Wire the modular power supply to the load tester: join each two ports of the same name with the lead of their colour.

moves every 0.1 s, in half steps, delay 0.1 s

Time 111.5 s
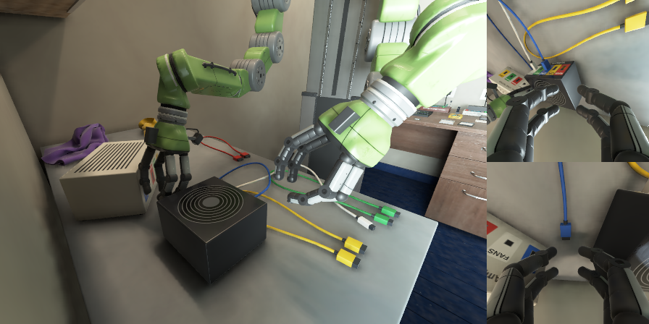C524 R454564355481594473581500441032t519476646i518524647m482524646r482476647e502509441 L520544326440579513537542417027t519521646i518478646m482479647r482522647e584517387

R500504502506500497500
R500500504502500500500
hold
hold
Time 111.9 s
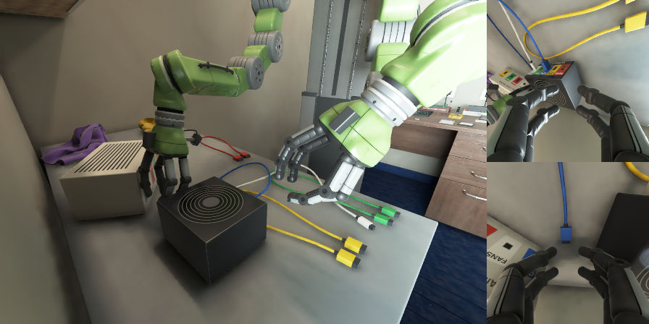C524 R454565355483596476581500441032t519476646i518524647m482524646r482476647e501507438 L520544326440579513537542417027t519521646i518478646m482479647r482522647e584517387

hold
hold
hold
R500500502
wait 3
R498516502
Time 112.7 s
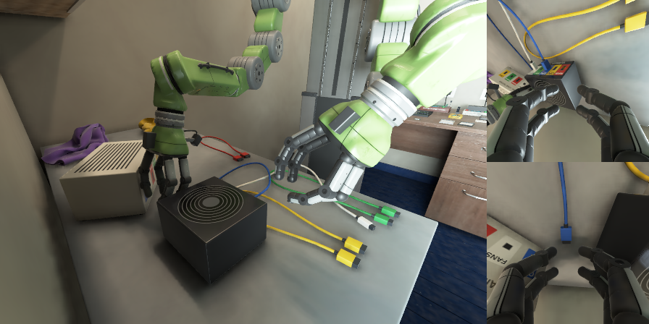C524 R454565355483596476581500441032t519476646i518524647m482524646r482476647e501507438 L520544326440579513537542417027t519521646i518478646m482479647r482522647e584517387

R498532504500502500500
R498542504
R500540504
R500532504
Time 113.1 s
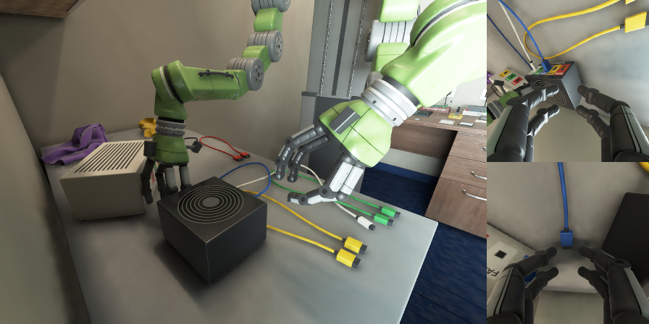C524 R453571355483596477580500441032t519476646i518524647m482524646r482476647e501508438 L520544326440579513537542417027t519521646i518478646m482479647r482522647e584517387

R500520502
hold
R500504504
hold
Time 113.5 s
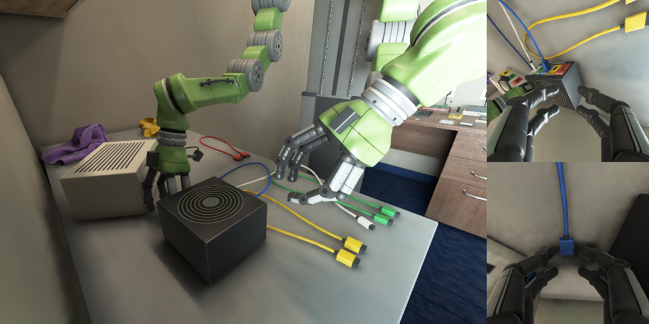C524 R453575355482596476580500441031t519476646i518523646m482524646r482476647e501509438 L520544327440579513537542417027t519521646i518478646m482479647r482522647e584517387

hold
Rt500504500i500496500m500495500r500505500
hold
Rt500504500r500505500
Rt500504500i500496500m500495500r500505500
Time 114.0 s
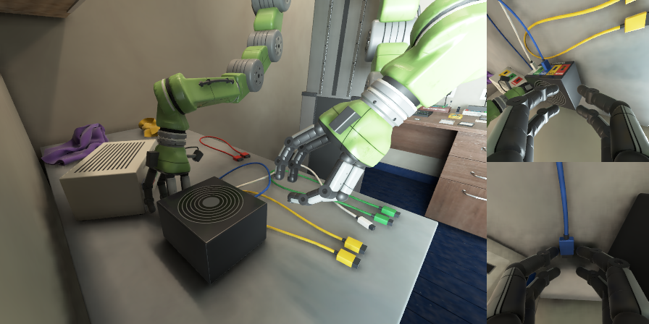C524 R453575355483596476580500441025t519479646i518521646m482520646r482480647e501509438 L520544326440579513537542417027t519521646i518478646m482479647r482522647e584517387

Rt500504500i500496500r500505500
Rt500504500i500496500m500495500r500505500
Rt500504500i500496500m500495500r500505500
Rt500499500i500501500m500495500r500505500
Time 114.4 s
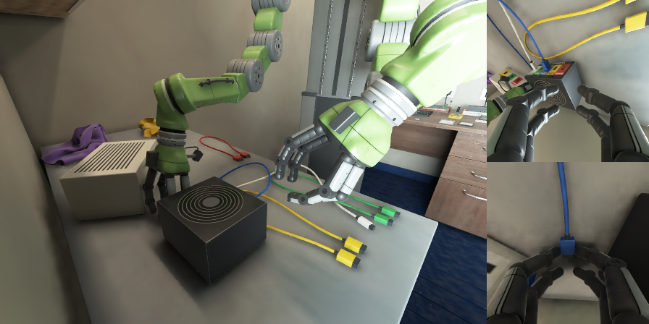C524 R453575355482596476580500441019t519483647i518518646m482515646r482486647e500509438 L520544327440579513537542417027t519521646i518478646m482479647r482522647e584517387

Rt500499500m500495500r500505500
Rm500495500r500505500
Rm500495500r500505500
Rm500495500r500505500
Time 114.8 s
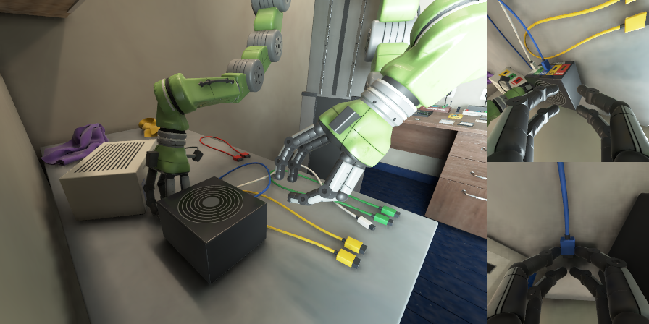C524 R453575355482596476580500441019t519483646i518518646m482509647r482491647e501509438 L520544326440579513537542417027t519521646i518478646m482479647r482522647e584517387

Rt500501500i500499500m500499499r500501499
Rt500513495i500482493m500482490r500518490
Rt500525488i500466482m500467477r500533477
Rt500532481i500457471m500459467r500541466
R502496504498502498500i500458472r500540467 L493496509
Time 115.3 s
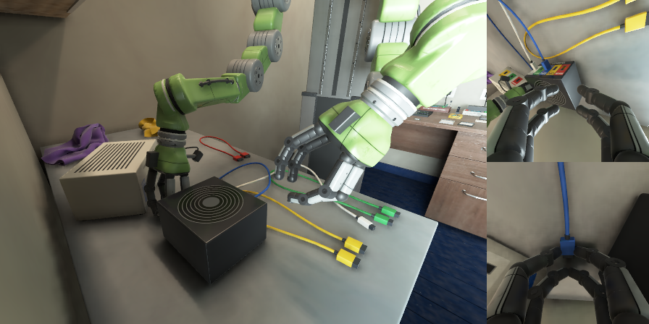C524 R453575355482596477580500441015t518485646i518516645m482505645r482495645e501509438 L520544327440579513537542417027t519521646i518478646m482479647r482522647e584517387

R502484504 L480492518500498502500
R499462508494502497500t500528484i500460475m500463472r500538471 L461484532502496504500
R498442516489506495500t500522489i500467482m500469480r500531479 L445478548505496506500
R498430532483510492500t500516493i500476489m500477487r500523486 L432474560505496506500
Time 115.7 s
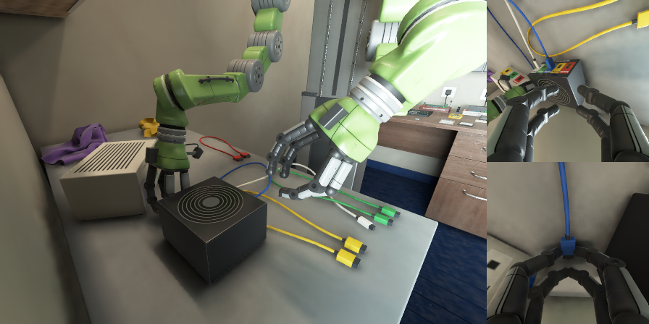C524 R453572355483595475580498440014t519486645i518516645m482505645r482496645e501509439 L515542330439578513537543418027t519521646i518478646m482479647r482522647e583518389

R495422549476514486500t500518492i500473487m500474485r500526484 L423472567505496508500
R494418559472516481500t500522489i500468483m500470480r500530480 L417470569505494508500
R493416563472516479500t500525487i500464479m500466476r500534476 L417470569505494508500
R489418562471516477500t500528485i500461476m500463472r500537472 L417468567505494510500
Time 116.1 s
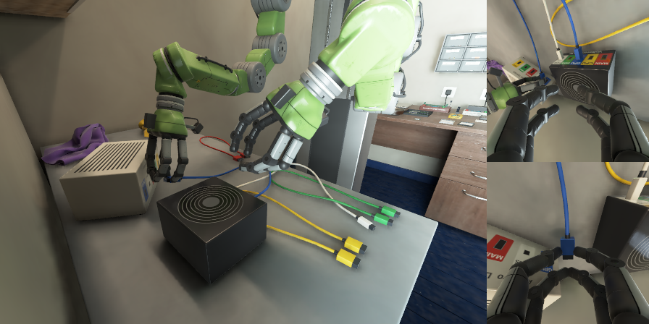C524 R453556364489591461573481434014t519485645i518516645m482505645r482496645e503511451 L499537343435575514539548421027t519521646i518478646m482479647r482522647e581518393

R480422558469516475500t500531482i500458472m500460468r500540468 L417470567505494510500
R463432544467518471500 L417470567507494509500
R441446527466518467500t500530482 L417470567507496509500
R429460514468516467500 L417472565505496508500
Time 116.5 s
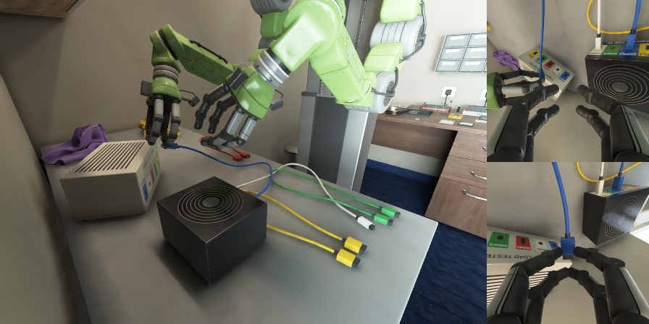C524 R448539375498581442558454433014t519486645i518516645m482505645r482496645e503511462 L481530357430570513539553425027t519521646i518478646m482479647r482522647e577518396

R430468508471514471500t500525487i500464479m500466476r500534476 L417472565505494508500
R440474505475510475500t500519491i500471485m500473483r500527483 L420472563507494509500
R452478505479508478500t500513495i500479492m500481490r500520490 L426476558505496508500
R464482504484506484500i500479491 L435486549505498508500
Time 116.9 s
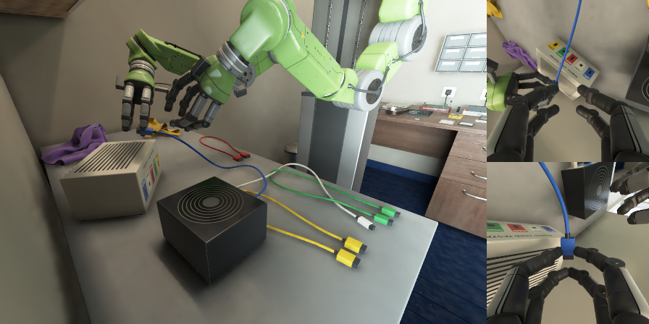C524 R434532376508567426539429441014t519486645i518516645m482505645r482496645e493508462 L462525371426566514539558429027t519521646i518478646m482479647r482522647e570516397

R476490503489504489500r500520489 L448502536503498506500
R486492502493504493500 L460512520502498504500
L473514509
L486512502
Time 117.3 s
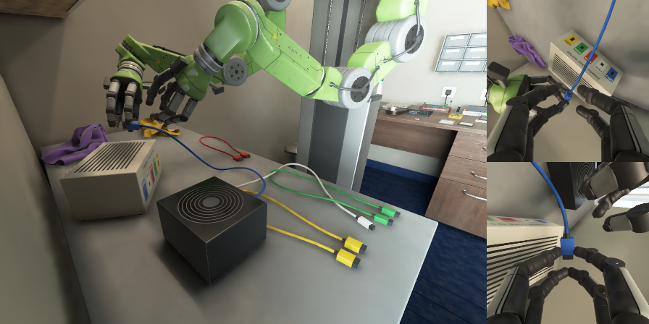C524 R428529376512559420530421446015t518485646i518516646m482505645r482495646e488506462 L450524379424563514538561431027t519521646i518478646m482479647r482522647e563515398

hold
R504498500
hold
hold
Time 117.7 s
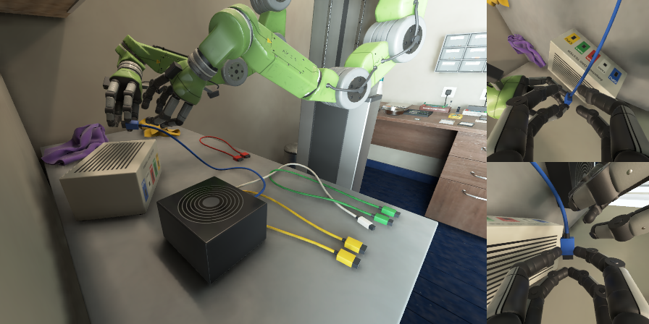C524 R428529376511558420529421446015t518485646i518516646m482505645r482495646e488506462 L448526379424563514538561431027t519521646i518478646m482479647r482522647e562515397

hold
hold
R504498498 L504500498
R506498497
L504498500
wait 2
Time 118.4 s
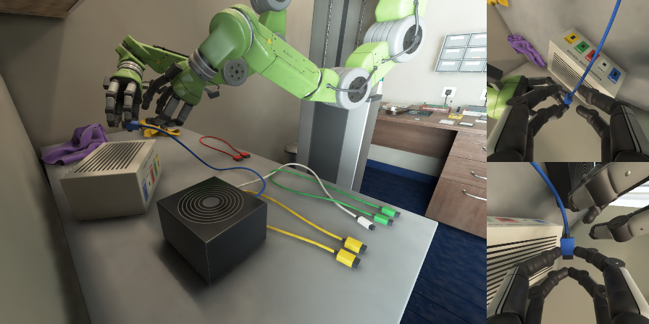C524 R428529376511559420529421446015t518485646i518516646m482505645r482495646e488506462 L448526379424563514538561431027t519521646i518478646m482479647r482522647e562515397

hold
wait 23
L500504498496506504500
L496510496493512509500
L491516495489520513500
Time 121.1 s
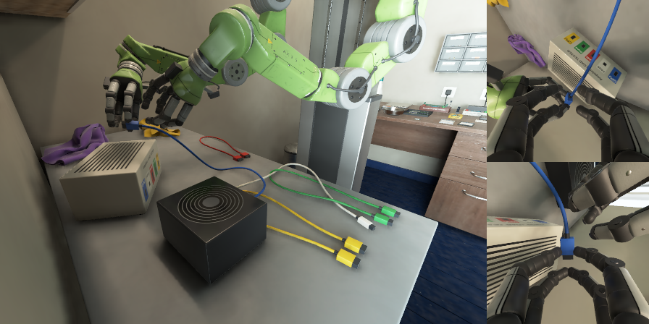C524 R428529376511559420529421446015t518485646i518516646m482505645r482495646e488506462 L448526379423562515536561430027t519521646i518478646m482479647r482522647e562515397

L487520493488524515500
L481524496489520513500
L476524503493512511500
L477518507
